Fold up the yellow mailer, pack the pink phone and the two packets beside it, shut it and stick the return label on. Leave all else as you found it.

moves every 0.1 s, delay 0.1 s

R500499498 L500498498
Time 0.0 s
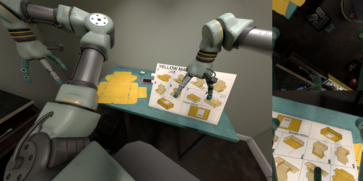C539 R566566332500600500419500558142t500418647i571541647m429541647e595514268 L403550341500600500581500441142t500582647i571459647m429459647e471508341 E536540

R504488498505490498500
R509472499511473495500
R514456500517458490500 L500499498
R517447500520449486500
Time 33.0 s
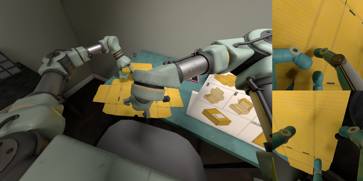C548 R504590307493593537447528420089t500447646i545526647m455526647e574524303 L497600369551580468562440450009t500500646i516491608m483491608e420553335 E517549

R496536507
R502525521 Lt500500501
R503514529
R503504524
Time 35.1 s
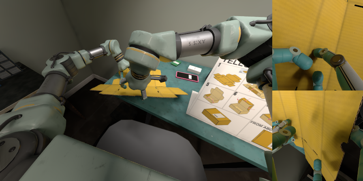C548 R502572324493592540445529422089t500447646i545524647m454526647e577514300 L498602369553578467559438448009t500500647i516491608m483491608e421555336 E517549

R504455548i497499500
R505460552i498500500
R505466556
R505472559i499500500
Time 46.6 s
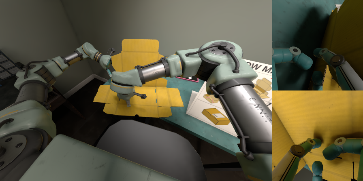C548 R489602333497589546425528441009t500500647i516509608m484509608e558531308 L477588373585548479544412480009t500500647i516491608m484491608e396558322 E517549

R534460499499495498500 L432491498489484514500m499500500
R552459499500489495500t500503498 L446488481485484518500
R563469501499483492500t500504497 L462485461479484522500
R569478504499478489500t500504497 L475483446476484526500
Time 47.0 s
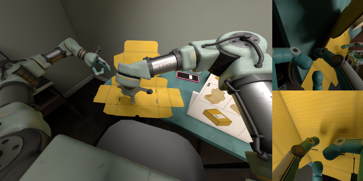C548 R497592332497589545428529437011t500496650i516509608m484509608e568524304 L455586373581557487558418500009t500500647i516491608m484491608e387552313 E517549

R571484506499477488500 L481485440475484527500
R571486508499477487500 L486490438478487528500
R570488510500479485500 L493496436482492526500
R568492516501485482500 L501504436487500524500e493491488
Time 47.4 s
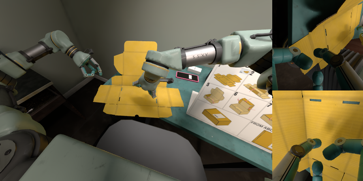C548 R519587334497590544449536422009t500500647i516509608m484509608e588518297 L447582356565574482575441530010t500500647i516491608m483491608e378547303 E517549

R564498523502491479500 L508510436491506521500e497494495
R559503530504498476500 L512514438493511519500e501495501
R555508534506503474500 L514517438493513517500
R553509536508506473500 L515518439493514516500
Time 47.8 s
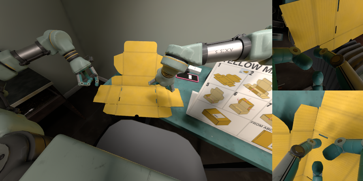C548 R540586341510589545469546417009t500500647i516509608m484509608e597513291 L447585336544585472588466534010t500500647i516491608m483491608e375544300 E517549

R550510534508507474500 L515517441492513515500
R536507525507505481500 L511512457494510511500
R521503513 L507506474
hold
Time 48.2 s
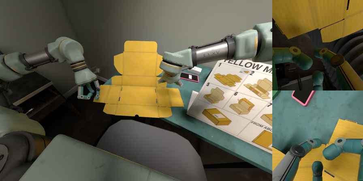C548 R556589352536579550478559422009t500500647i516509608m484509608e591510293 L451590317525588460596483523010t500500647i516491608m483491608e378544303 E517549

hold
hold
hold
R499511500 L502510502
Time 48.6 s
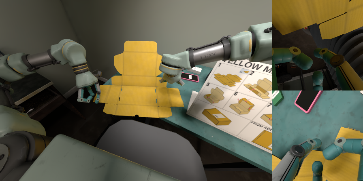C548 R558589353539577551480561423009t500500647i516509608m484509608e590510293 L451591315522588458597486521010t500500647i516491608m483491608e378545303 E517549

R498523500 L504521504
R497534500 L505531506
R496536500e489524514 L505532507
R495530497e490518511 L506527508
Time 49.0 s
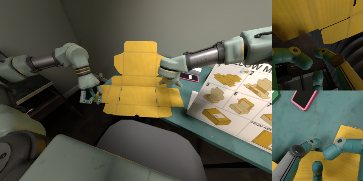C548 R557594354539577551480561423009t500500647i516509608m484509608e589514295 L452596316522588458597485521010t500500647i516491608m483491608e379546305 E517549

R492522492500500500500e489513509 L508519509
R492512490e492509506 L509510508
R492505489 L509504507
R495501489 L504500507
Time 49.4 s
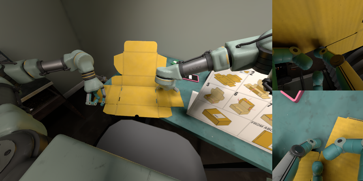C548 R555603352539577551480561423009t500500647i516509608m484509608e586519298 L454604319522588458597485521010t500500647i516491608m483491608e381548307 E517549

R497500486 L498499509
R499500482t500503498 L493499512t500501500i500499501
R499500477t500504497 L490499514
R498500474t500505497 L489499516
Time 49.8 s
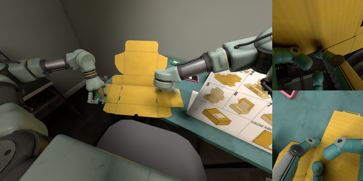C548 R554603349539576551480561424011t500497648i516509608m484509608e585518298 L454604322522588458597486521010t500499647i516491608m483491608e382549309 E517549

R497500471t500505497 L489499518
R496500469t500505497 L489499520t500502501i501500500
R495500467t500506497 L489499521
R494500467 L490499521
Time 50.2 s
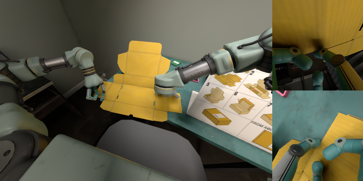C548 R553603341539576551480562424010t500498647i516509608m484509608e586517298 L451604328523588458597485521010t500499646i516490608m483491608e382548309 E517549

R494500467 L491499520
R493500469t500506498 L493500518
R493500472 L494500517i500499501
R494500475t500506497 L496499515t500501500
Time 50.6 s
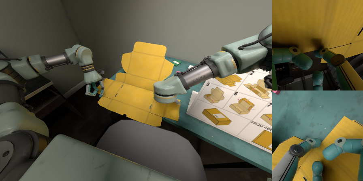C548 R551603331539576551480562424009t500499647i516509608m484509608e584515298 L447604335523588458597485521010t500500647i517491608m483491608e384548310 E517549

R494501479 L497499513
R497501485
R499500491 L499499503
R504498497 L496497498
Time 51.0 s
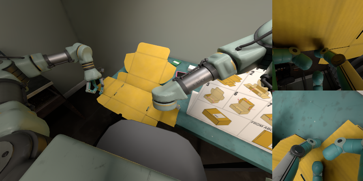C548 R549603325539576551480562424009t500500647i516509608m484509608e581515298 L446604339522588458597485521010t500501647i516490608m483491608e385547312 E517549

R508493499 L493493497
R509479497t500505497 L493478500
R505462491t500502499 L498461507t500499500e505482504
R492446480t500497502 L513445523
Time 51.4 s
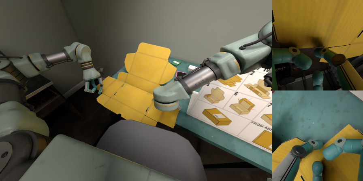C548 R550601324539577551480561423012t500504644i516509608m484509608e583513297 L444602339522588458597485521010t500501647i517490609m483491608e384547311 E517549

R481441472t500496502e487455480 L526440536i500501500
R480454475t500496502 L527453533
L519472521
R496490493
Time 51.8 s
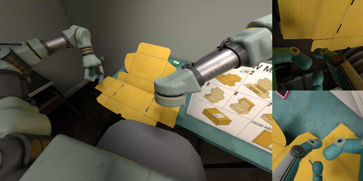C548 R546585318539577551480561424010t500501646i516509608m484509608e581500291 L450586348523588458597485521010t500500647i517491609m483491608e392538318 E517549

hold
hold
hold
Ri494497502
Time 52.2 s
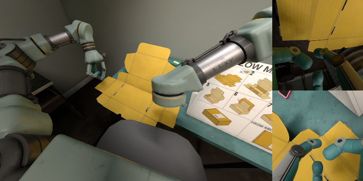C548 R545582316539577551480561423009t500500647i516509608m484509608e580498290 L451584350522588458597485521010t500500647i517491609m483491608e394537320 E517549

hold
Ri494497502
Ri494496502
Ri494496502
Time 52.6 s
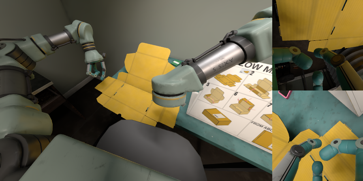C548 R545582316539577551480561423005t500500647i510506611m484509608e580498290 L451584350522588458597485521010t500500647i517491609m483491608e394537320 E517549

Ri494496501
Ri496498502
Ri498499503
Ri499500504
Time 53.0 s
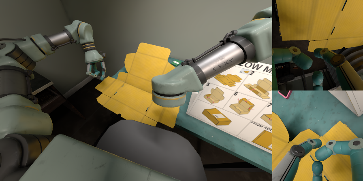C548 R545582316539577551480561423000t500500647i504502615m484509608e580498290 L451584350522588458597485521010t500500647i517491609m483491608e394537320 E517549

Ri500500505
Ri500500505
Ri501500505
Ri501501505
Ri502501505
Ri502501505 B496501497
Ri502501505 B484503488
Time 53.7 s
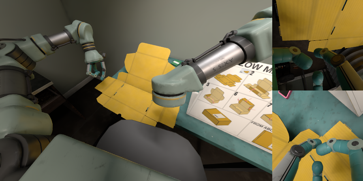C548 R545582316539577551480561423001t500500647i506503624m484509608e580499290 L451584350522588458597485521010t500500647i517491609m483491608e394537320 E517549

Ri502501505 L500498497 B467507476
Ri502501505 B454511467
Ri502501505 B448513464
Ri503501505 L499497496501500500500 B452511466
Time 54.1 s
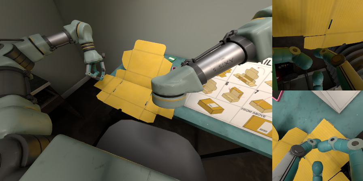C549 R544582315539577551480561423003t500500647i508505630m484509608e579498292 L451583349522588458597485521010t500500647i517491609m483491608e393537319 E517549

Ri503502505 B463508474
Ri503502505 B481504486
Ri503502504
Ri503502504
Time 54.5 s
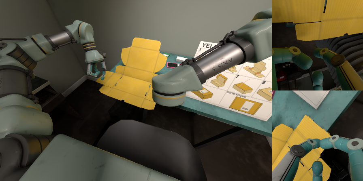C548 R546582318539576551480562424005t500500647i512507636m484509608e582499293 L452583352522588459597485521009t500500647i517491609m483491608e396537323 E517549

Ri503502504
Ri503502504
Ri504502504
Ri504502504
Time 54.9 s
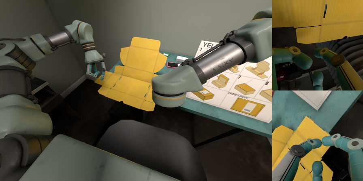C548 R545583316539577551480561423008t500500647i516509641m484509608e580499290 L451584350522588459597486521009t500500647i517491609m483491608e394537319 E517549

Ri504502504
Ri504502504
hold
hold
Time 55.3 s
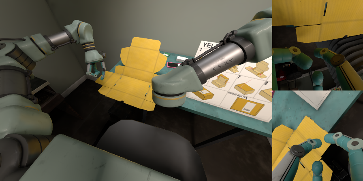C548 R545583317539577551480561423012t500500647i521512646m484509608e580499290 L451584350522588459597486521009t500500647i517491609m483491608e394537320 E517549

hold
hold
hold
Rt500510493
hold
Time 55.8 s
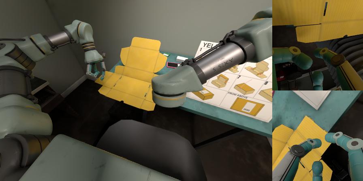C548 R545582316539577551480561423013t500500647i521512647m484509608e580499290 L451583350522588459597485521009t500500647i517491609m483491608e394537320 E517549

Rt500509494
Rt500505495
Rt500504496
hold
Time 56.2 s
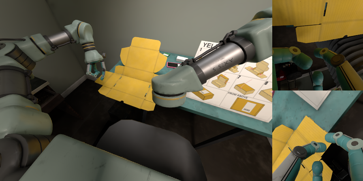C548 R545582316539577551480561423020t500511639i521512647m484509608e580498290 L451584350522588459597485521009t500500647i517491609m483491608e394537320 E517549

Rt500503497
Rt500502497
hold
Rt500501497
Rt500502497
Rt500502497
Rt500503496
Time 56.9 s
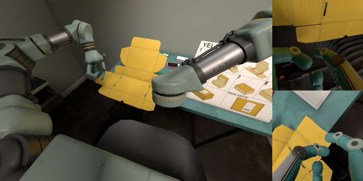C548 R545582316539577551480561423024t500516632i521512647m484509608e580499290 L451584350522588459597485521009t500500647i517491609m483491608e394537320 E517549

Rt500502496
R489501499500502503500t500502496 L512501502499493504500
R469504500500505509500t500502496 L533505507497479511500
R448508502500508515500t500502496 L554509512495466517500
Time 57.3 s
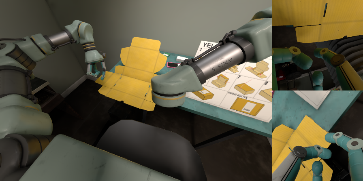C548 R544583317539577550478561424025t500519627i521512647m484509608e580499290 L453584351522588459596487524010t500500647i517491609m483491608e394537320 E517549

R437510503500510518500t500502496 L567512516494458521500
R433511503499511519500t500502496 L572513517493454522500
R432510503499511519500t500502496 L573513517494453522500
R432510503498511520500t500502496 L573513516494452521500
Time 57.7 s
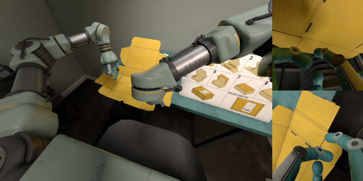C548 R524586318529584547460555427027t500522622i521512647m484509608e571506297 L472588356519590462577510563010t500500647i517491609m483491608e408539329 E517549

R433510503498511520500t500501496 L572513516495452520500
R434510503498512519500t500501496 L561520514496459517500
R435510504498512519500t500501496 L543530509498471512500
R436511504497512518500t500501496 L524537503499484507500
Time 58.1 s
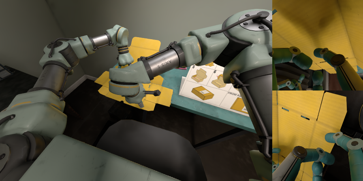C548 R502590319517589542440543432028t500523617i521512647m484509608e560515302 L494593361517592465535527590010t500500647i517491609m483491608e427542337 E517549

R438514504496512518500t500501496 L510535499
R447521504497510515500t500501496 L504525497500497501500
R463529503498507512500t500501497
R481533506499504507500t500500497 L501508497
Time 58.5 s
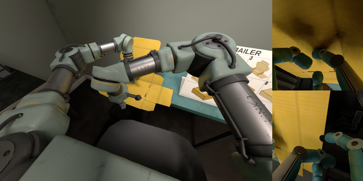C548 R483595321505593537425528440029t500524612i521512647m484509608e549526306 L498603362517593467525529593013t500495643i517491609m483491608e432548338 E517549

R496532512t500500498 L501506497500500500500t500506504
R505523519500501502500 Lt500508505
R511513526
R512504524 Lt500510506
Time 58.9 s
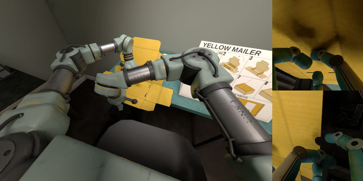C548 R480605325502593536423524441029t500524611i521512647m484509608e548536307 L498603362517593467524529593014t500493642i517491609m483491608e433549339 E517549

R509500517 Lt500511507
Lt500512507
Ri500500499 Lt500513508
Ri499499499 L500505496t500514508
